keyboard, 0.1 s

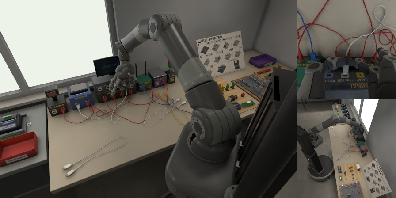R -161 717 999, -6 100 -3, -91 -7 -41, 0, tips 0 -13 158, 30 98 175, 0 7 161, -30 95 176. Base. Camera 816, -1 63 78, 100 2 0

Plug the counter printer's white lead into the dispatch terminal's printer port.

> a1 f1 w2
